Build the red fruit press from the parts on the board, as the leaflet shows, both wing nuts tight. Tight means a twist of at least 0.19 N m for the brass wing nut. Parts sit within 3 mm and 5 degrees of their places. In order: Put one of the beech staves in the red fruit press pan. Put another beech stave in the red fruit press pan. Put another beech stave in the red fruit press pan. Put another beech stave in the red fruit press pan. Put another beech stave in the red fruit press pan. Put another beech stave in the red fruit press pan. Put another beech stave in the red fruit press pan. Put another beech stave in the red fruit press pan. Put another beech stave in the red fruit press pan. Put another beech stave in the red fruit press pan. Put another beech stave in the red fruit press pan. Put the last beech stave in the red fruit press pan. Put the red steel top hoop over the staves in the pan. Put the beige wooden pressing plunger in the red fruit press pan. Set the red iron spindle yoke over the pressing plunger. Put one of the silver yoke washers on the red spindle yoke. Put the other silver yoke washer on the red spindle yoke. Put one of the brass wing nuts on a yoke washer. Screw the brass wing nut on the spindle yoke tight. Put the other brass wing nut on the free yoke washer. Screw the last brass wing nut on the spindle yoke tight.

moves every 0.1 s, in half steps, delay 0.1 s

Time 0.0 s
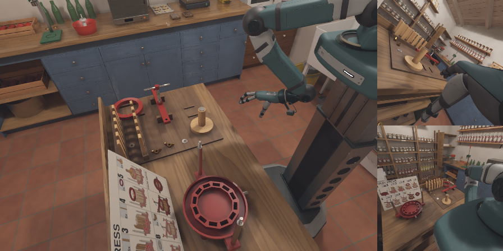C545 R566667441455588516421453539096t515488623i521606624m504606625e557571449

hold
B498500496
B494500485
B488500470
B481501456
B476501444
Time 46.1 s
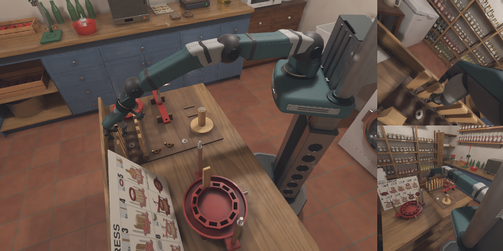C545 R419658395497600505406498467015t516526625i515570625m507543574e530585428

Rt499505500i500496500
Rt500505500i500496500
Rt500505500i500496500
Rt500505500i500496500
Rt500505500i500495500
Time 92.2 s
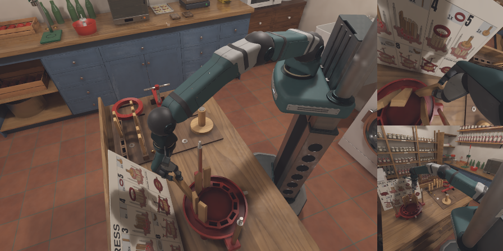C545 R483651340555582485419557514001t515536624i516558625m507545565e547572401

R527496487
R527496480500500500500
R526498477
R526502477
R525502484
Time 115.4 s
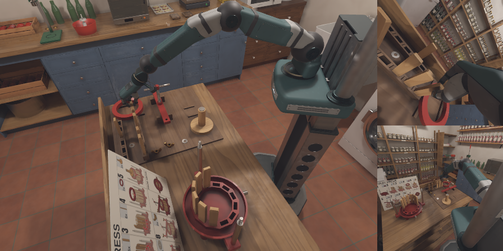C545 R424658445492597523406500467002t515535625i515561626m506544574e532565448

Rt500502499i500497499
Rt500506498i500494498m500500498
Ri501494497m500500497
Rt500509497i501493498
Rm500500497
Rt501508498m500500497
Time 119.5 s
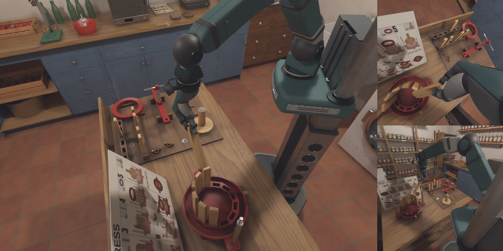C545 R498616358535580451450560562000t516537624i516559626m507544564e566532419

R555556436507522490500
R553562440508522493500
R549566442507520495500
R545566445507518495500
R535568451506512497500
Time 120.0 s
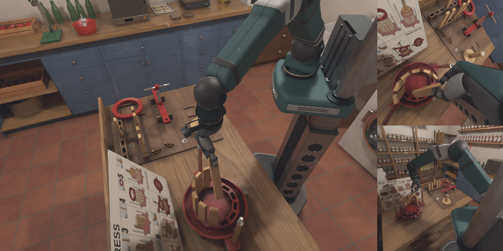C545 R512633341531581450468558575000t516537624i516559626m507544564e567539407

R524568460504506497500
R512560473
R503546481
R500526491
hold
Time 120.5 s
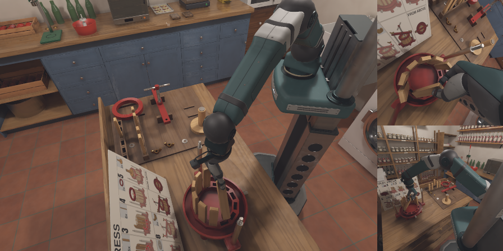C545 R517648332530582452472556578000t516537624i516559626m507544564e565549397

hold
hold
hold
R500500500500498500500
hold
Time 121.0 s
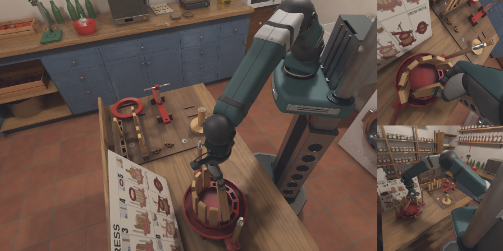C545 R517649332530582451472556578000t516537624i516559626m507544564e565550397

hold
hold
hold
R501500507494506506500
R501500510488510509500
R501498507491506509500
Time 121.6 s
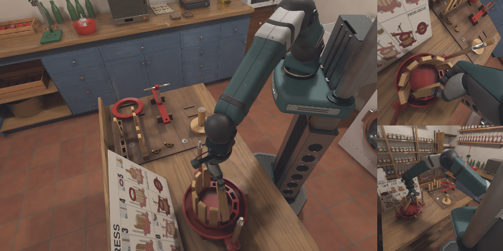C545 R517649332526582448472558577000t516537624i516559626m507544564e565549398

hold
hold
hold
hold
hold
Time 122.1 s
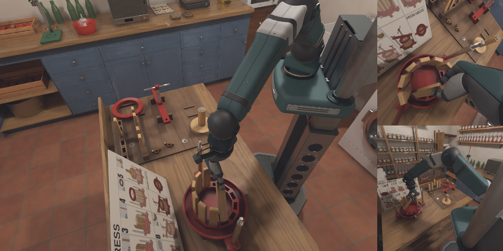C545 R517649333524581446472559576000t516537624i516559626m507544564e567546399

hold
hold
R501500503
hold
R499506497
R498514495
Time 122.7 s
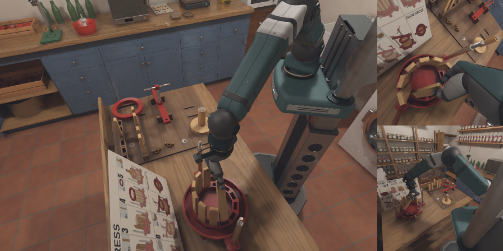C545 R517649333524581446472559576000t516537624i516559626m507544564e567546399

R500516496
R500512500
R500506500
R500502500
R504500502
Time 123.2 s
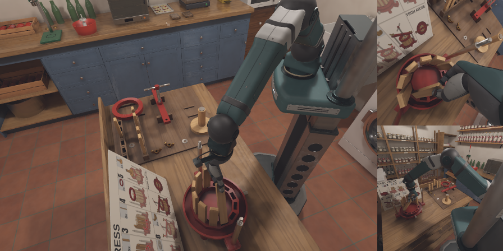C545 R517652332524581446472559576000t516537624i516559626m507544564e566548398

R506500506
hold
R502502501
R502504496
R503504495
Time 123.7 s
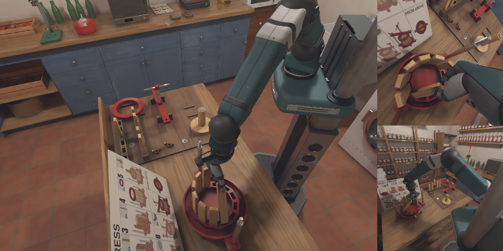C545 R517653332524581446472559576000t516537624i516559626m507544564e566547398

R507500488
R511494479
R512492473
R510490469
R503490470
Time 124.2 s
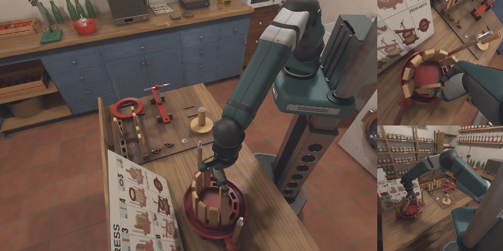C545 R520651328524581446472559576000t515537624i516559626m507544564e567549396

R495494468
R494498465
R495500463
R500502466
R503502470
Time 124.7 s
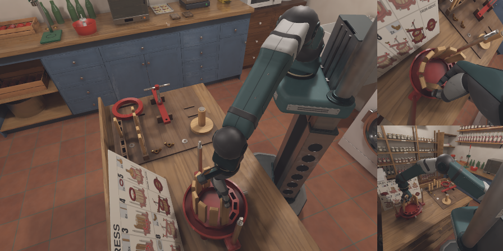C545 R519650319524581446472559576003t516535625i515560626m507544564e567554392

R502504479
R504506488t500509498i502489497
R502506496
R501506498
R498506499
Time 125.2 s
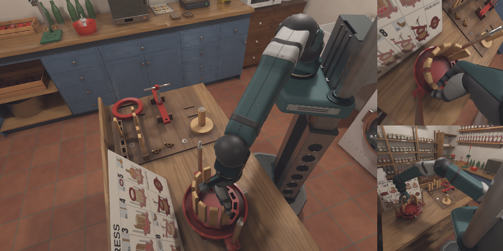C545 R520652315524581446472559576005t516533626i515562626m507544564e567558389

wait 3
Rt500506498i501494498
Rt500501500i500499500
Rt500498500i500502500
Rt500496500i500504500
Rt500491499i500508499m500500502
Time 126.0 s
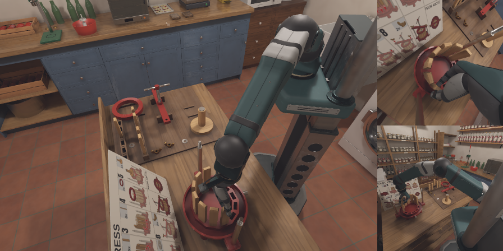C545 R519652315524581446472559576008t516531626i515564626m507544564e567559389

Rt500487498i500513499m500498504
Rt500491499i500508500m500499507
Rt499496499i500502500m500500506
Rt499501500m500501506
hold
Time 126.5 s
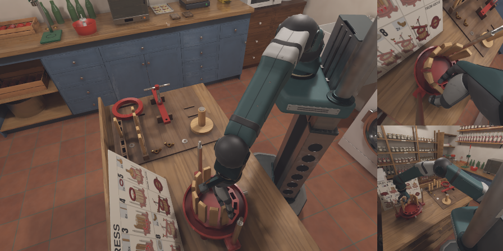C545 R519652315523581446472559576024t516520624i515574626m507543571e567558389

hold
hold
R502472501
R498444504500498500500
R485440519497492501500
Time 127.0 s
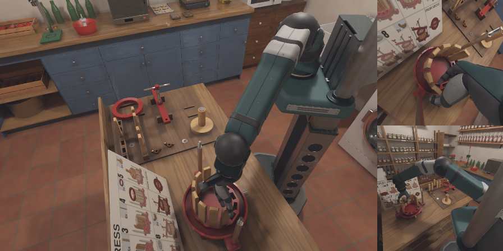C545 R519648315524581446472559576022t515521624i515573626m507544574e567557390

R469452540495486504500
R453462559493480505500
R443466572491476509500
R439472579493474510500
R439478580493474512500
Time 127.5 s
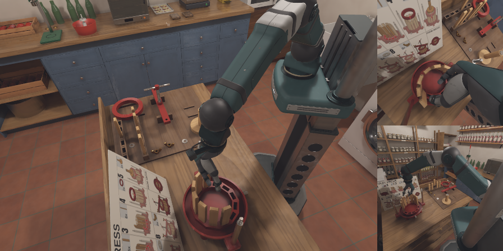C545 R509636329528579445456561566022t515521624i515573626m507544574e566546400

R437488580493474512500
R436494581495472513500
R436498581497472514500
R436502581499474515500
R438508582500474516500
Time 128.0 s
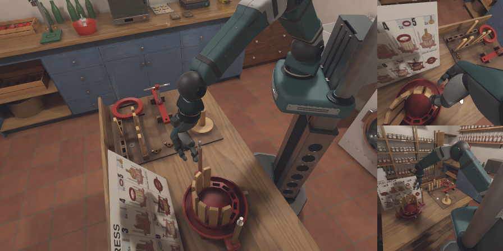C545 R492634350532580450434557549022t515521624i515573626m507544574e562540412

R438510582501472519500
R436510581501472519500
R438510582504474518500
R438512582507474517500
R439512580508472518500
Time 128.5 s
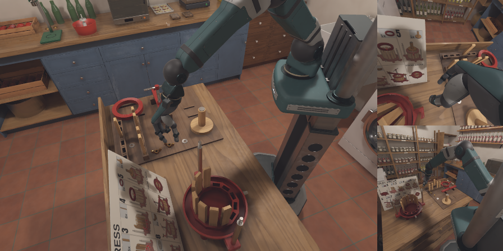C545 R475637372530587460415543531022t515521624i515573626m507544574e556539422

R439510580509472521500
R439510580510474519500
R439510579512474520500
R440510577515474519500
R443510576516474517500
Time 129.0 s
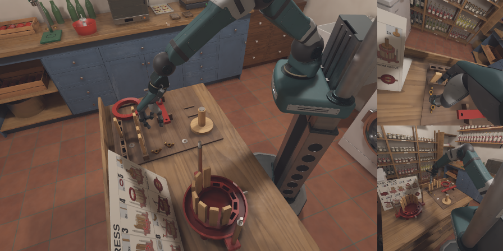C545 R458640394522595476404525510022t515521624i515573626m507544574e550542430

R444510574516474517500
R445510573517474518500
R446510571517474518500
R449512570518476517500
R449510570520476518500
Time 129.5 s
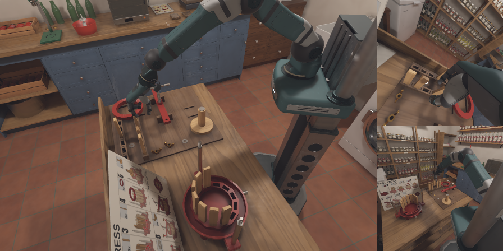C545 R443643414510599496401510489022t515521624i515573626m507544574e544547437

R447510569521476516500
R451510567522478514500
R456510560520480513500
R465508549517484511500
R479504530510492507500
